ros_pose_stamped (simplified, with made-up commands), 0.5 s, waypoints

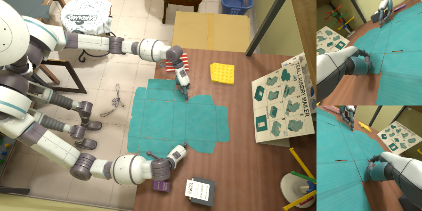R 898 -242 764, 7 6 -100, 70 71 9, 0, tips 44 96 117, 40 138 149, 8 50 80. L 892 199 764, 6 -7 -100, -64 76 -9, 0, tips 44 -96 117, 40 -137 149, 8 -50 80. Base. Camera 849 -447 1881, -8 41 -91, 99 12 -3
right_pose: {position: {x: 0.8975, y: -0.2425, z: 0.7643}, orientation: {x: 0.377, y: 0.925, z: 0.040, w: 0.023}}
right_gripper: {position: 0.0000}
right_thumb: {thumb_x: 0.0442, thumb_y: 0.0959, thumb_z: 0.1167}
right_index: {index_x: 0.0403, index_y: 0.1377, index_z: 0.1490}
right_middle: {middle_x: 0.0078, middle_y: 0.0499, middle_z: 0.0804}
left_pose: {position: {x: 0.8920, y: 0.1993, z: 0.7641}, orientation: {x: -0.343, y: 0.938, z: -0.042, w: 0.014}}
left_gripper: {position: 0.0000}
left_thumb: {thumb_x: 0.0440, thumb_y: -0.0958, thumb_z: 0.1170}
left_index: {index_x: 0.0403, index_y: -0.1372, index_z: 0.1491}
left_middle: {middle_x: 0.0078, middle_y: -0.0503, middle_z: 0.0805}
base: {forward: 0.0000, left: 0.0000, turn_left: 0.000}

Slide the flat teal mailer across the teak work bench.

right_pose: {position: {x: 0.8872, y: -0.2671, z: 0.7880}, orientation: {x: 0.375, y: 0.926, z: 0.036, w: 0.014}}
right_thumb: {thumb_x: 0.0448, thumb_y: 0.0959, thumb_z: 0.1175}
right_index: {index_x: 0.0418, index_y: 0.1320, index_z: 0.1508}
right_middle: {middle_x: 0.0075, middle_y: 0.0495, middle_z: 0.0807}
left_pose: {position: {x: 0.8900, y: 0.2197, z: 0.7878}, orientation: {x: -0.347, y: 0.937, z: -0.036, w: 0.010}}
left_thumb: {thumb_x: 0.0439, thumb_y: -0.0959, thumb_z: 0.1169}
left_index: {index_x: 0.0416, index_y: -0.1327, index_z: 0.1511}
left_middle: {middle_x: 0.0077, middle_y: -0.0504, middle_z: 0.0804}
base: {forward: -0.0002, left: 0.0001, turn_left: 0.000}
